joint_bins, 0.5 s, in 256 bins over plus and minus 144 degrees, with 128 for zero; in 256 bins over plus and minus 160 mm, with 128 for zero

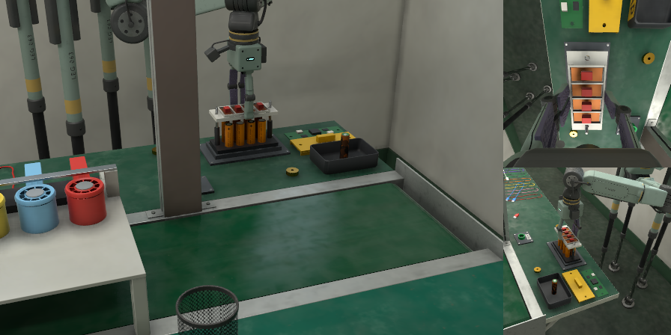R joints -50 105 80 106 73 95 57, 696 -41 109, 0 0 -100, 91 -42 0, 57. Torso joints 546. Camera 1673 -971 633, -64 63 -45, 70 72 1

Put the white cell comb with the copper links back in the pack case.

128 127 130 129 130 126 128 101 128
